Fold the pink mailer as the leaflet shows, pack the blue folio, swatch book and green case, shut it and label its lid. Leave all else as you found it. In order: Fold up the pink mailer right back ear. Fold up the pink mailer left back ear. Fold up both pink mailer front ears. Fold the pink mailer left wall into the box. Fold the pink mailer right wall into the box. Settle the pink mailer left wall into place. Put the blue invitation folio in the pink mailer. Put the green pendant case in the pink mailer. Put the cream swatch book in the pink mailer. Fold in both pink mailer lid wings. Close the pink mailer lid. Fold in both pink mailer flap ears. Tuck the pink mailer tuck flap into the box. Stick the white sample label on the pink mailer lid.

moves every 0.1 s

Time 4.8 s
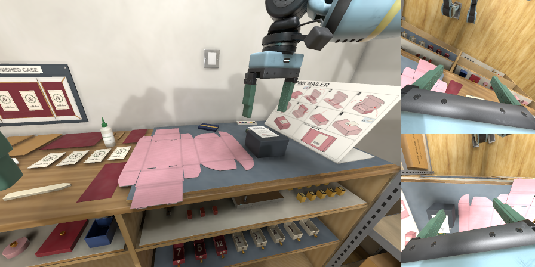C524 R541526330501600500409501459110e597490281 L440524265501600500409500459110e389506222 E475525

hold
R500499500 L500499500
R500495500e500495499 L500495500e501494498
R500490499e500490498 L501490499e501489497
R500485499e500485497 L501485499e502485497
R500482499e499481497 L500482499e502482497
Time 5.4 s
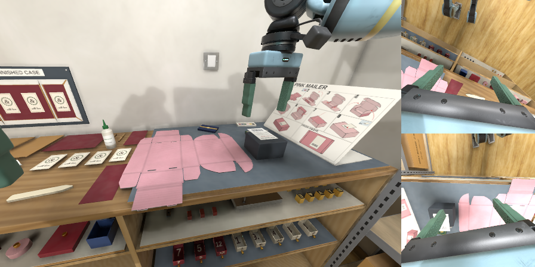C524 R541526331501600500409501459110e596489282 L440524266501600500409501459110e389506222 E475525

R500478500e499479497 L500479500e503479497
R500475500e498478497 L500475500e504477497
R500473500501500500500e497477496 L500473500e505476497
R500476500e498478497 L500476500501500500500e503478497
R500478500e498479498 L500478500e503478497
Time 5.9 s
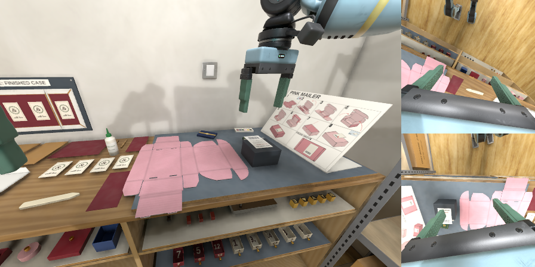C524 R540524333501600501409501460110e594488283 L439522268501600500409501459110e390504223 E475525

R500480500e499480498 L500480500e502479497
R500480500e499480498 L500480500e503479498
R500478500e498479498 L500479500e503479498
R500479500e499479497 L500479500e503479498
R500479500e499479498 L500479500e503478498
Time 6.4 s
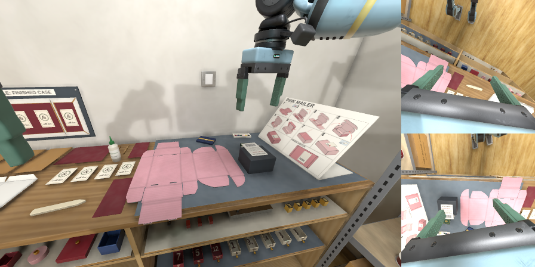C524 R538524336501600501409501459110e592489285 L437522271501600501409501459110e390505224 E475525

R500477500e499478497 L500477500e503477497
R500476499e499477497 L500476500e503477497
R500477499e499477497 L500477499500500501500e503477497
R500476500e499477496 L500477499e503477497
R501478500500500501500e500477496 L501478499e502478497
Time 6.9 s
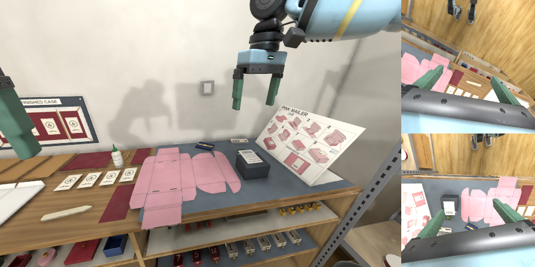C524 R537524339501600501409501459110e589489287 L436522274500600501409500459110e390504226 E475525

R501478499e500477496 L500478500501500500500e502478496
R500478499501500500500e499477496 L500478500e502478496
R500478500e498477497 L500478499e503478496
R500478500e498477496 L500478499e504478496
R500479500e498477496 L500479500e504479496
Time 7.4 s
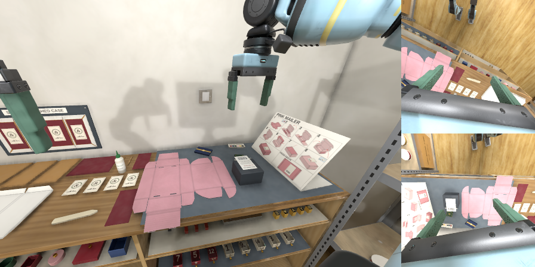C524 R535525345500600502409501460110e586491291 L433524280500600501409501459110e389507230 E475525

R500479499e497477496 L501479500e505479496
R500479500e497479496 L500480500e505479495
R500482500e498482498 L500482500e506480494
R499483500e498485500 L500482500e507480494
R499486501e498489502 L500485501e507483494
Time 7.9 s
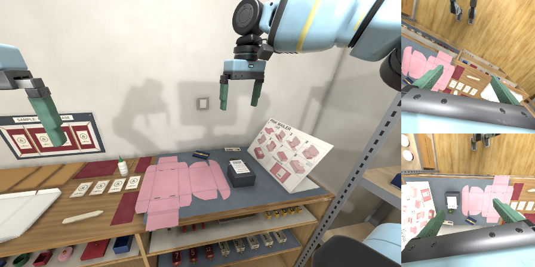C524 R531527353500600502409501459110e581492297 L430526288500600501409500459110e388508235 E475525

R499491503499500500500e497492503 L499490502499500500500e508484493
R500496503e497498504 L499496503e507490495
R499502503499500500500e497502505 L498501504499500499500e503497498
R499506503e497505507 L498505503
R499498501500500500500
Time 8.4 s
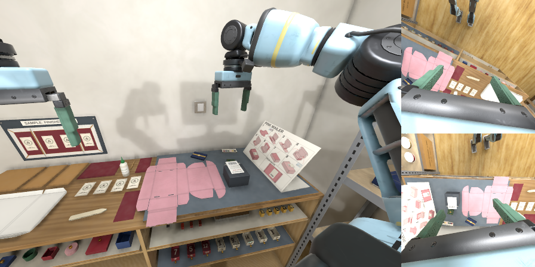C524 R526534363501600499409501459110e575500309 L425532298501600499409501459110e387513243 E475525

R501495498
hold
hold
B505503493
B515508480
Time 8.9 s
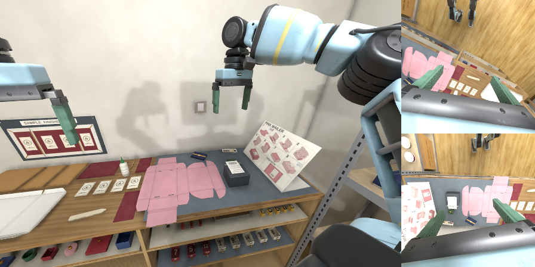C524 R527533362501600500409500459110e575499308 L425531297501600500409501459110e386512242 E475525

B528514463
B539519449
B547523439
B552525432
B552524432
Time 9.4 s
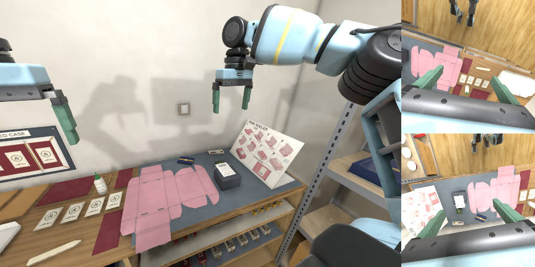C524 R527533362501600500409501460110e576499308 L425531297501600500409501459110e385512247 E475525

B549523436
B543520444
B533516457
B521510472
B508504488
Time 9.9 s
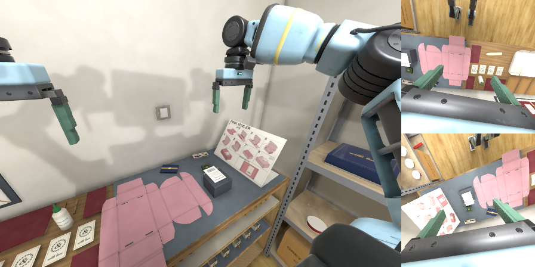C524 R527533362501600499409501460110e577499306 L426531297501600499409501459110e388512242 E475525

hold
hold
hold
hold
hold
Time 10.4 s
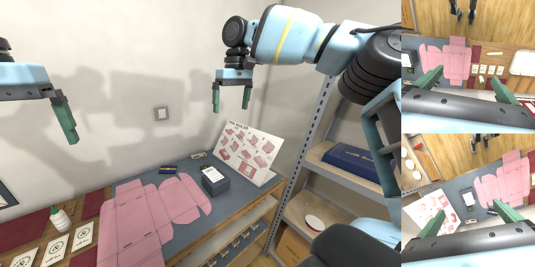C524 R527532362501600500409500459110e575499308 L426531297501600500409501459110e387512242 E475525

hold
hold
hold
hold
E502501
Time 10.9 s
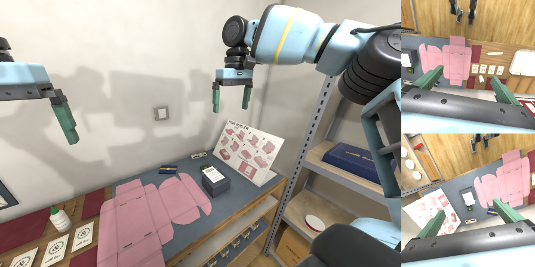C524 R527532362501600500409501459110e576499308 L426531297501600500409501459110e387512242 E475525

E519513
E546532
E574550
E587559
E578553
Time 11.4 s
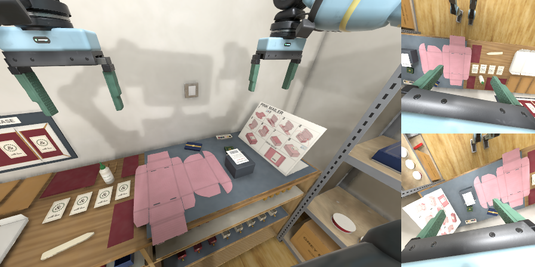C534 R560528352501600500401501484110e594495287 L446526314501600500401501483110e395507270 E490534

E550534
hold
hold
hold
hold
hold
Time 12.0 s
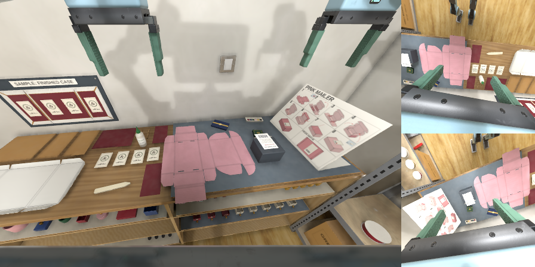C541 R581525340501600499400501501110e603492270 L462524323501600499400501501110e404505288 E500541

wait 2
R501500500
R504500499501500500500
R508500498
R511500497502500500500
R515501496503499499500e510499489
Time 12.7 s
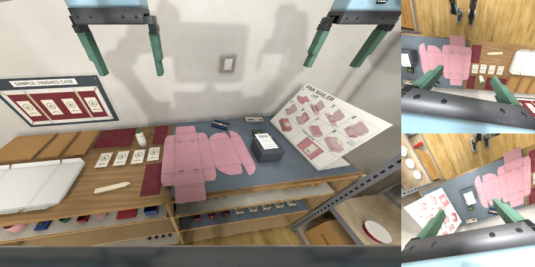C541 R584525340501600501400501501110e605492268 L462524323501600499400501501110e404505288 E500541

R518501495504499499500e512498485
R520502493504499500500e514499483
R523504492504498500500e516500480
R526507490505498500500e519502479
R526507489506498500500e521503474
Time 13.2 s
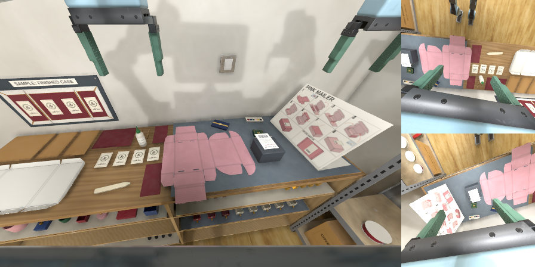C541 R595527336501600509400501498110e614492258 L462523323501600500400501501110e404505288 E500541

R526512488505497500500e522507474
R525514487505495501500e523511475
R524518486506495502500e525514472
R521522485507494503500e525517471
R516524485507492503500e524520470
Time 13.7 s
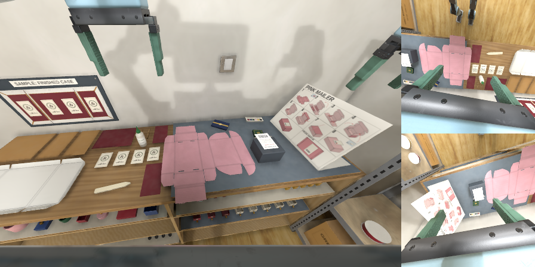C541 R608536328497598520401499489110e626498243 L462523323501600500400501501110e404504288 E500541

R509530485507490504500e524525474
R501531486508488505500e523528474
R493533487509486506500e522533476
R485536489509485507500e521539480
R481532493510484509500e519543485
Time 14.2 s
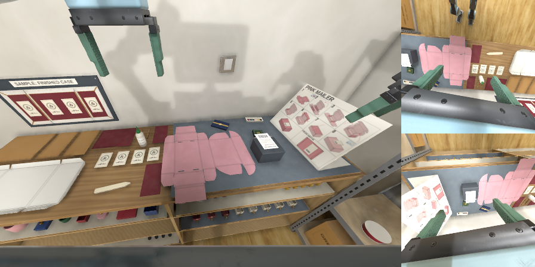C541 R607554321481593533406493465110e639515230 L462524323501600499400501501110e404505288 E500541

R485529500511485511500e516544489
R492527508511486513500e512543495
R494526513511487514500e509545500
R489528514510487514500
R480533509506486514500
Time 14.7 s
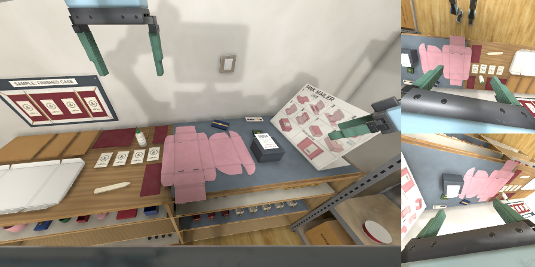C541 R601567324453578541421483442110e645539228 L462524323501600499400501501110e404505288 E500541

R470541501499485513500e500549517
R460544495495482513500e496551524
R451541493494480514500e492545527
R445534491495478513500e488540531
R439531488496476512500e484538535
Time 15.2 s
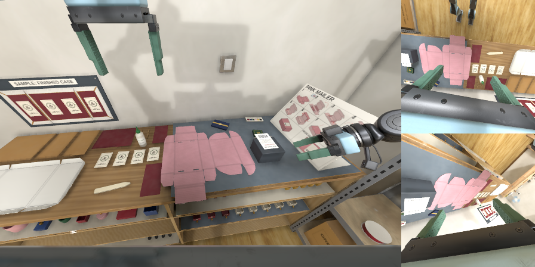C541 R577590323422561514455461419110e642564241 L462523323501600500400501501110e404504288 E500541

R436526486497475511500e480533537
R435519483498475510500e477527539
R438516482498475507500e475521540
R442516485499478500500e473514543
R450513493501484491500e473504542
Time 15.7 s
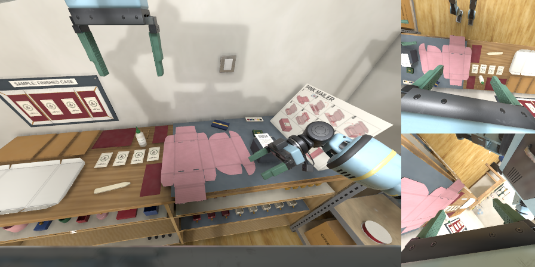C541 R543601314417550474500454411110e629577263 L462524323501600499400501501110e404505288 E500541

R457512497503488486500e473497540
R462512499505490484500e473491538
R467511500507491483500e473487536
R471509501509492483500e473484533
R475508502510492483500e473482530
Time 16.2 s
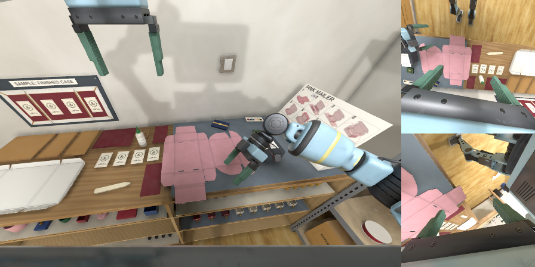C541 R523607314442574466506463407110e615573283 L462524323501600499400501501110e404505288 E500541

R478507504511493483500e473479528
R482506505511495484500e474478525
R485504506511496485500e476477522
R488503507512496485500e476476519
R491502508512496486500e477477516
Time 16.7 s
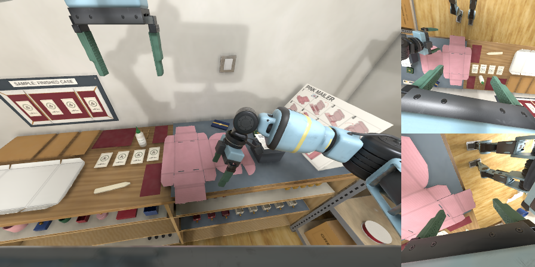C541 R514610316470593479507481402110e601561296 L462524323501600499400501501110e404505288 E500541

R493500509512496488500e479478513
R494500509511497489500e481480511
R495499509511498490500e483481508
R497499508510498492500e485482506
R498498507508498493500e487484505
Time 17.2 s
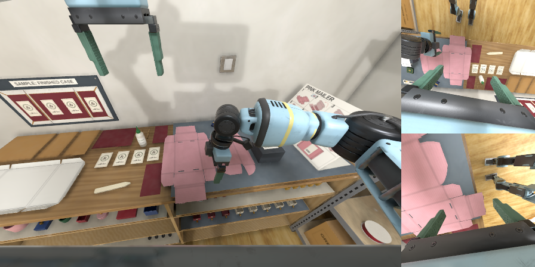C541 R511610322490600498511500401110e591550302 L462524323501600500400501501110e404505288 E500541

R499499507507499494500e489488504
R499498506506500495500e491490503
R499498504505500496500e493492502
R499499503503499498500e495495502
R500499502501499499500
